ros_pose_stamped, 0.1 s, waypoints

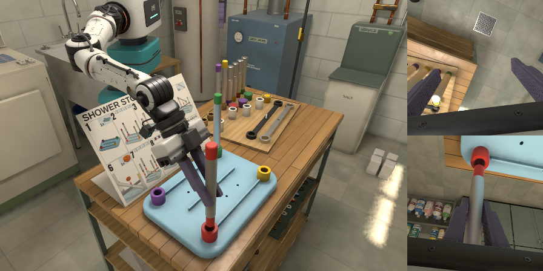R 505 -782 178, 51 -27 -82, 47 88 0, 24. L 420 308 340, 0 0 -100, 0 100 0, 128. Base. Camera 552 -1199 618, -13 82 -55, 99 15 0
right_pose: {position: {x: 0.5054, y: -0.7820, z: 0.1777}, orientation: {x: 0.230, y: 0.925, z: -0.072, w: 0.293}}
right_gripper: {position: 0.0237}
left_pose: {position: {x: 0.4203, y: 0.3077, z: 0.3404}, orientation: {x: -0.001, y: 1.000, z: 0.000, w: 0.000}}
left_gripper: {position: 0.1280}
base: {forward: 0.0000, left: 0.0000, turn_left: 0.000}

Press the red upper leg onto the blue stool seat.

right_pose: {position: {x: 0.5048, y: -0.7804, z: 0.1717}, orientation: {x: 0.229, y: 0.925, z: -0.072, w: 0.293}}
right_gripper: {position: 0.0002}
base: {forward: 0.0000, left: 0.0000, turn_left: -0.001}
